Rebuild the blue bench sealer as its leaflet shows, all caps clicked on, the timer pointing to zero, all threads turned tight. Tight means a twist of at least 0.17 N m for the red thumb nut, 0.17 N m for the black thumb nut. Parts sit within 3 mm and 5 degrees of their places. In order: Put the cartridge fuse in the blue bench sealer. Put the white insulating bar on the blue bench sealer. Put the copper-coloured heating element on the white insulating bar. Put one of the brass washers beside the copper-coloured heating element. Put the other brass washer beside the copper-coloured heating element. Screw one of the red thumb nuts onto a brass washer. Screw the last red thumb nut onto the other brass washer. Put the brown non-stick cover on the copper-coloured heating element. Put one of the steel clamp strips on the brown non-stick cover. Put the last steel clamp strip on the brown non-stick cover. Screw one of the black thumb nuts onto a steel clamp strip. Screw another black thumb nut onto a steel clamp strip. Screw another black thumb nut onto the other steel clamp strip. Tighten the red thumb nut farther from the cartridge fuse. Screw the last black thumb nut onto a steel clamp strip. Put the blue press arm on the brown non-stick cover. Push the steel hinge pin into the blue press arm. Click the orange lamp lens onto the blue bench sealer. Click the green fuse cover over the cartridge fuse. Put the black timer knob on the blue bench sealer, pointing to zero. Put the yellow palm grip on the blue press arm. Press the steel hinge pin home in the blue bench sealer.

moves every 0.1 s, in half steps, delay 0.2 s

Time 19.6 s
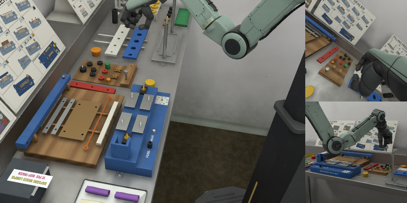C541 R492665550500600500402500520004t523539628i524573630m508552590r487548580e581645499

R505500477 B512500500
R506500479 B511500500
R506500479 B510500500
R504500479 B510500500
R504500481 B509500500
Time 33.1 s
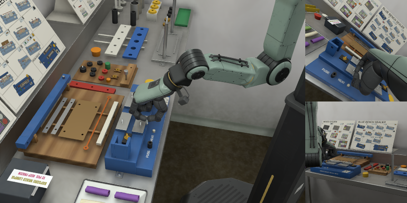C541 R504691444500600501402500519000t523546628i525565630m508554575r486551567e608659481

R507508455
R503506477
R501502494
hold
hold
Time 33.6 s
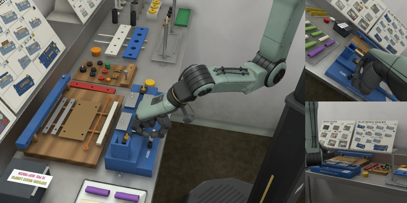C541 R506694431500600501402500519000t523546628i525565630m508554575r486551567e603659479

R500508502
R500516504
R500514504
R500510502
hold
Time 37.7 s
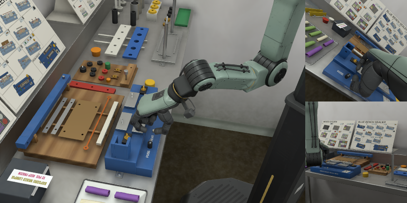C541 R507692433500600500402500519009t522537629i524576631m508552589r487548580e605659480

Rt499461514i498537510
Rt498470505i500527500
Rt498482499
R500500500t498491498
hold
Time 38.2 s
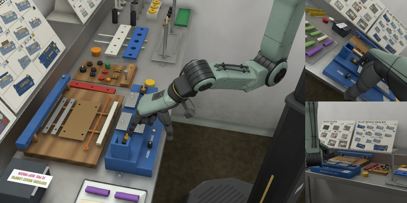C541 R507692433500600500402500519075t521493649i519622649m508552589r487548580e605659480

hold
hold
R494494503t500501501i500498501
R489486505t500505501i500494500
R487482508500502500500t500508501i500491500
R485484508t500511501i500490500
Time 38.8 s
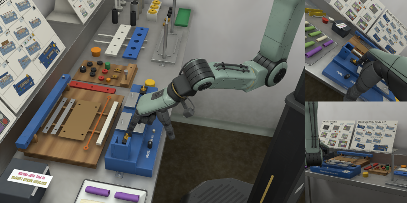C541 R506691434500600500402500519080t519487647i519621650m508552589r487548580e604659480

R483486510500502502500t500510501i500491500
R483486510t500507499i500490500
R483486510t500505499i500490500
R481488510500502500500t500507499i500489500
R479490512t500509500i500489500
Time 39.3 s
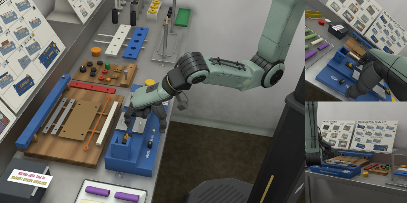C541 R502687436499600500402500521058t519502649i520604650m508552589r487548580e601659478

R479490512t500511500i500489500
R479492512500502502500t500511500i500489500
R479492510t500511500i500489500
R477494511t500510500i501489500
R477494513500502500500t500510500i500495500
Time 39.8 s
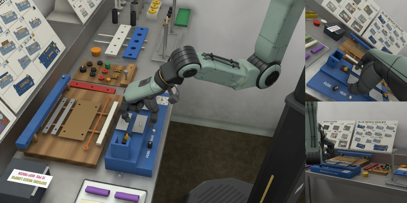C541 R496684440499600500402499522035t519516649i520587650m508552589r487548580e598659476

R479496512t500510500i500495500
R479498512502502502500t500511500i500496500
R477498513t500501500i500497500
R477498513500502502500t501506498i502491498m500500498r500501498
R479502512t500502500i500499500m500501500r500501500
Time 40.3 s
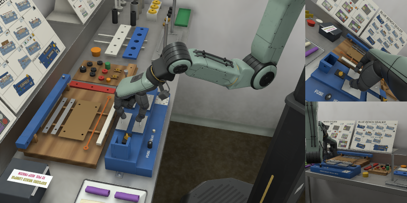C541 R490683443499600501403499523014t519531649i520578650m508552589r487548580e594658474

R479502512500502500500t500504500m500500501r500500501
R477502513t500502501i499504501
R477502513t500504499i500496499m500500499r500500499
R479506512500502502500t500501500i500501500m499500500r499500500
R479506512m499500500r499500500
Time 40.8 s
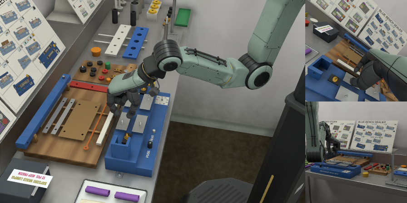C541 R484683447499600500403499525010t520535649i521576650m508552590r487548580e590658474

R479506512m500500501r500500501
R479508510
R479510510500502502500
R481512512
R481512512
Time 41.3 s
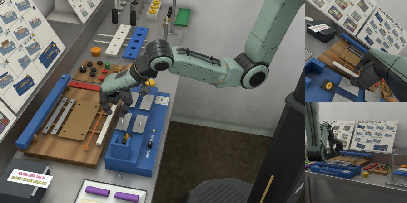C541 R478685450498600500403498526010t519535649i521576650m508553590r486549580e586657473

R483512510500502500500
R483512508
R485514508500502502500
R487516508
R489514507
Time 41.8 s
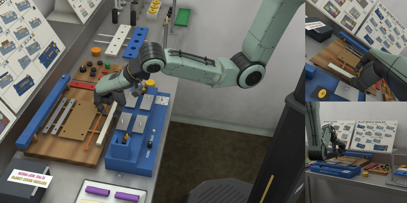C541 R473689453498600500404498527010t519535649i521576650m508553590r487549580e583657473

R494508505
hold
hold
hold
R500514500
R500526502
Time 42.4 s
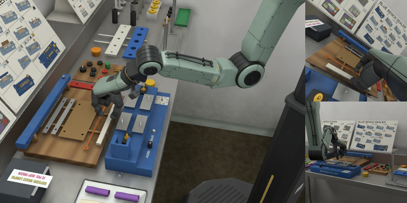C541 R471692454497600500404497528010t519535649i521576650m508553590r487549580e583656473

R502526502
R500518500
R500516500
R500514500
R500510500
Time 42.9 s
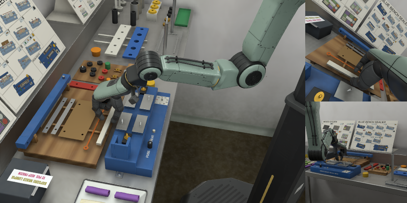C541 R471697454497600501404497528010t519535649i521576650m508553590r487549580e584657474

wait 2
Rt500502500i500499500
Rt500505500i500496500
hold
Rt500505500i500495500
Rt500504500i501495500
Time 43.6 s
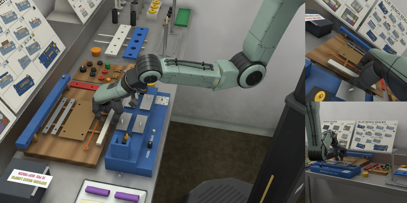C541 R471699454497600500404497528007t520537649i521575650m508553590r487549580e584657474

Rt500503499i500497499
Rt501510497i502491497m500500497r500500497
Rt502517494i503484494m500499496r500500496
R500498500t502518493i503482493
R500490500t502518494i503481493m500500496r500500496
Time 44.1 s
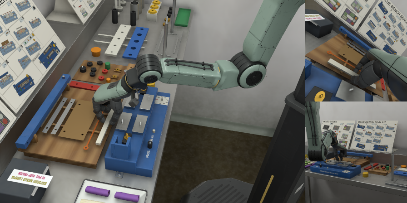C541 R471699454497600501404497528002t520541649i521572650m508553589r487549579e584657474

R500482500m500500496
R502476502m500500496r500500497
R504472502m500500496r500501497
R513464507
R526456513i502482494m500500496r500501497
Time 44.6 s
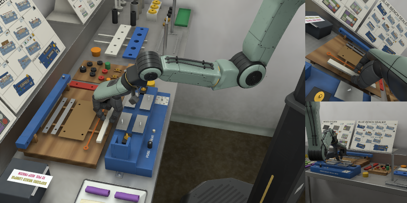C541 R471696454497600501404497528001t520542648i522571650m508552583r487549573e584657474

R551462524
R572476532m500501497r500501497
R577496536
R570512532
R553522524m500501499r500501499
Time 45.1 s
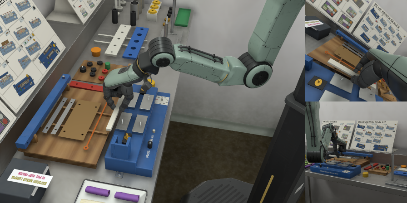C541 R482686459496600500404496528001t520542648i521571650m508553578r487550569e592658476

R534524516
R515516508
R504506502
hold
hold
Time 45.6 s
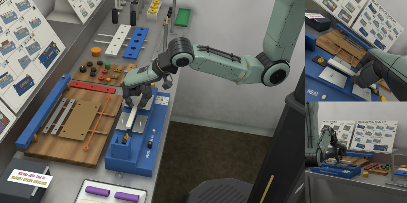C541 R494690465496600500404496528002t520542648i521571650m508554576r486551567e607659480

R502504500498498500500
R502510502496496500500
R502514502494496501500
R500512502494496503500
R500508502
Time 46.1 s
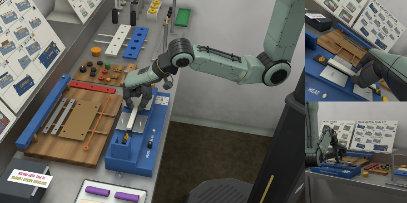C541 R494692465497600499404497526002t520542648i521571650m508554576r486552567e607659480

R500504500
R498504498
hold
R500504500
R502504500
R504504500
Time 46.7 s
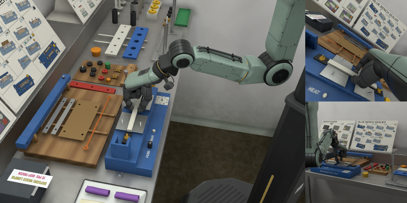C541 R494694465495600496403496525002t520541648i521570650m508554576r486552567e609659481

R504506500
R502506500
R500508500
R500512500
R500516500
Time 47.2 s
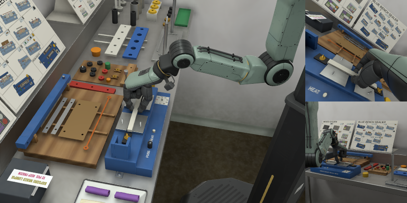C541 R494694465495600496403496525002t520542648i521571650m508554576r486552567e609659481

hold
R500516500
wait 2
R500506500
R500498500
R500490500
